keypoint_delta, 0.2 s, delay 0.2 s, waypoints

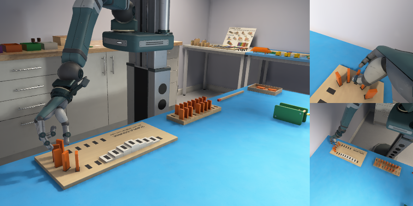R -268 349 678, 36 85 -39, -72 -2 -70, 18, tips 15 24 125, 15 69 126, 7 44 73. Base. Camera 433, 1 31 95, 100 -2 0

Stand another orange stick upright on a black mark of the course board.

R520496518504498502497498496t500499500i500500500m500500499 B499500500
